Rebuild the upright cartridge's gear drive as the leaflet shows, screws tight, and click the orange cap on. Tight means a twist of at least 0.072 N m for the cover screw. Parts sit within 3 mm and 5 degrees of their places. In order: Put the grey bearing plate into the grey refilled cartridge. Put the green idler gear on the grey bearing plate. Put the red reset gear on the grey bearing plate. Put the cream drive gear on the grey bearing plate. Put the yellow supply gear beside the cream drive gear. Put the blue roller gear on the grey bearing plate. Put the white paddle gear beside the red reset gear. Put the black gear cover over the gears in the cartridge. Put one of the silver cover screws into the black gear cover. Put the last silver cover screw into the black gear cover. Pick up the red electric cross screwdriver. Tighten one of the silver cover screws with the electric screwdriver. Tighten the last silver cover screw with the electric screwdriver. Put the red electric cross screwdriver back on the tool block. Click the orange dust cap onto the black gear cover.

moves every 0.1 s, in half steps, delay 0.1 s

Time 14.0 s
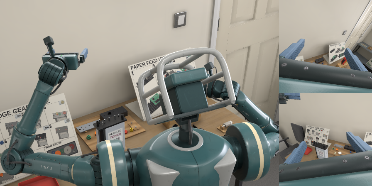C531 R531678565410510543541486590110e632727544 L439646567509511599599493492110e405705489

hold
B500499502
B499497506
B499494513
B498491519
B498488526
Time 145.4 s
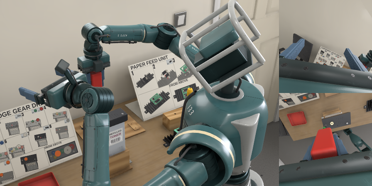C531 R460686569500600500584500554042e526647601 L435625476422511562562493578110e481685405

hold
R498518500
hold
hold
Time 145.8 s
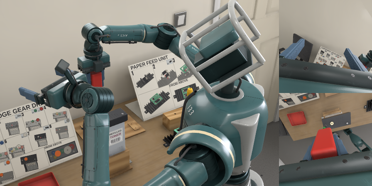C531 R460686569500600500584500554042e526647602 L435625476422511562562493578110e481685405

hold
hold
hold
hold
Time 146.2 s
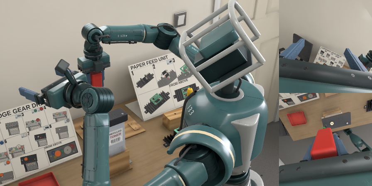C531 R460686569500600500584500554042e526647602 L435625476422511562562493578110e481685405

hold
hold
hold
hold
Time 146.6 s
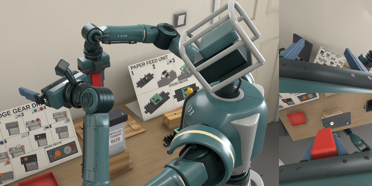C531 R460686569500600500584500554042e526647602 L435625476422511562562493578110e481685405

hold
hold
hold
hold
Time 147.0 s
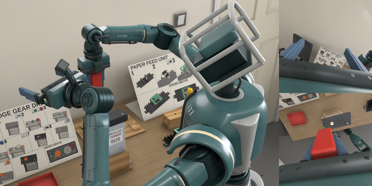C531 R460686569500600500584500554042e526647602 L435625476422511562562493578110e481685405

hold
hold
hold
hold
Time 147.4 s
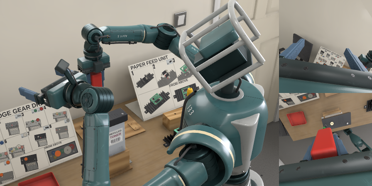C531 R460686569500600500584500554042e526647602 L435625476422511562562493578110e481685405

hold
hold
hold
hold
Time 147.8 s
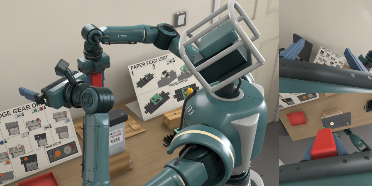C531 R460687569500600500584500554042e526647602 L435625476422511562562493578110e481685405

hold
hold
R498510502500502500500
hold
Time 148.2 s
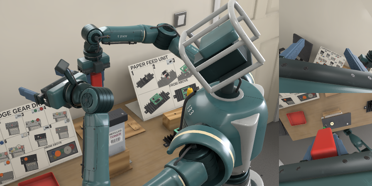C531 R460687569500600500584500555042e526647602 L435625476422511562562493578110e481684405

hold
hold
R500508502500504500500
R500504500500502500500
